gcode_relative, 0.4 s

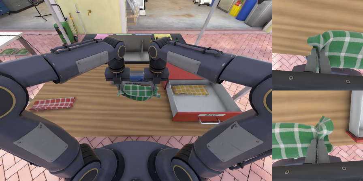R 398 -94 276, 0 -2 -100, 1 -100 2, 2. L 398 86 277, 0 2 -100, 1 -100 -2, 5. Base. Head 0 52. Camera 48 0 693, 62 0 -78, 0 -100 0

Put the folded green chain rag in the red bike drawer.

T1 G91 G1 X0.0 Y-0.6 Z0.0 A0.0 B0.0 C0.0 S5.3
T2 G91 G1 X0.0 Y-0.6 Z0.1 A0.0 B0.0 C0.0 S0.0
M100 (base) -0.2 -128.7 -0.2
